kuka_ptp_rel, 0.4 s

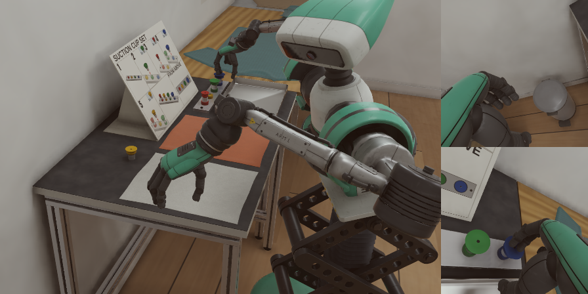R joints 75 132 -80 104 89 -38 27, 286 -697 71, 1 -2 -100, 71 -71 2, 52, tips 15 13 124, 24 80 126, 6 81 125, -10 40 66, -22 39 60. L joints 3 105 32 127 88 -70 47, 478 277 192, 0 -1 -100, -100 1 0, 52, tips 15 -14 124, 21 -80 126, 4 -81 125, -12 -81 122, -27 -83 109. Torso joints 151. Base. Camera 489 1087 772, -9 -86 -50, -100 8 4

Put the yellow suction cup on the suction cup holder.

R: PTP_REL {A1 -0.55, A2 2.52, A3 7.51, A4 9.19, A5 0.75, A6 -4.56, A7 1.13}
R: GRIP(45.2)
R: SET_thumb({thumb_x -0.1, thumb_y -1.5, thumb_z -0.1})
R: SET_index({index_x -0.3, index_y -0.6, index_z -0.5})
R: SET_middle({middle_x -0.1, middle_y -1.3, middle_z 0.2})
R: SET_ring({ring_x 0.1, ring_y 0.0, ring_z 0.6})
R: SET_little({little_x 0.4, little_y 0.0, little_z -0.5})
L: PTP_REL {A1 0.07, A2 -0.32, A3 -0.12, A4 0.07, A5 -0.16, A6 -0.09, A7 -0.11}
L: GRIP(52.4)
